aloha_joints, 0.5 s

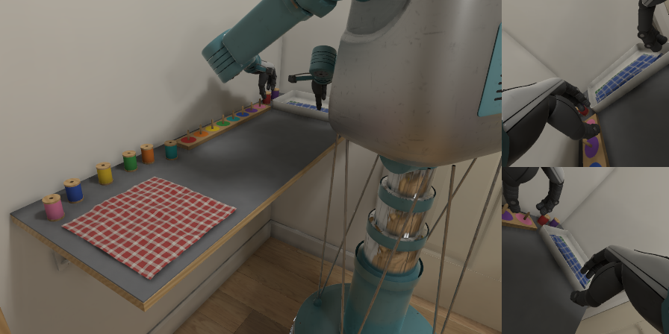R joints 31 -5 -66 89 -35 -115 85, 426 -33 98, 17 -25 -95, 76 -58 29, 40, tips 16 19 124, 21 74 126, 4 74 125. L joints 50 27 -58 72 77 -35 -32, 582 75 99, 18 -25 -95, -57 76 -30, 40, tips 15 -19 124, 21 -74 125, 4 -75 125. Torso joints 361. Base. Camera -512 675 461, 79 -39 -47, -43 -90 3
[0.877, 0.469, -1.004, 1.262, 1.340, -0.604, -0.561, 0.42, 0.015, -0.019, 0.124, 0.021, -0.074, 0.125, 0.004, -0.075, 0.125, 0.539, -0.084, -1.146, 1.547, -0.602, -2.010, 1.483, 0.42, 0.016, 0.019, 0.124, 0.021, 0.074, 0.126, 0.004, 0.074, 0.125, 0.361, 0.000, 0.000, 0.000]

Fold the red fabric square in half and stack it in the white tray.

[0.877, 0.468, -1.004, 1.263, 1.338, -0.603, -0.559, 0.42, 0.015, -0.019, 0.125, 0.021, -0.075, 0.125, 0.004, -0.075, 0.125, 0.539, -0.083, -1.146, 1.548, -0.603, -2.011, 1.483, 0.42, 0.016, 0.019, 0.125, 0.021, 0.074, 0.126, 0.004, 0.074, 0.125, 0.361, -0.094, 0.109, 0.124]
